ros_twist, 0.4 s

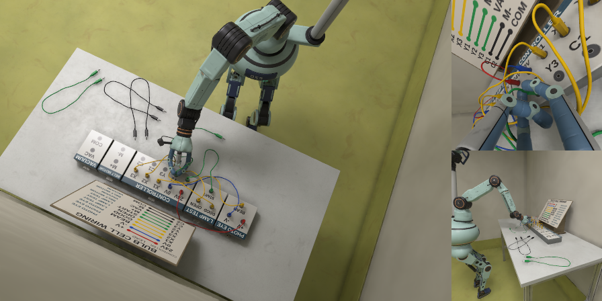R 574 -319 80, 87 -8 -48, -48 5 -88, 16, tips 0 28 100, 8 -6 144, -9 -4 144. Base. Camera 933 -253 1531, -31 8 -95, -9 99 11

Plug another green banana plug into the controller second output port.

twist: {linear: {x: 0.001, y: 0.000, z: 0.014}, angular: {x: 0.00, y: 0.00, z: 0.00}}
gripper: {position: 0.002}
thumb: {thumb_x: 0.000, thumb_y: 0.001, thumb_z: 0.004}
index: {index_x: 0.000, index_y: 0.000, index_z: 0.000}
middle: {middle_x: 0.003, middle_y: -0.004, middle_z: -0.002}
cmd_vel: {linear: {x: 0.000, y: 0.000}, angular: {z: 0.000}}
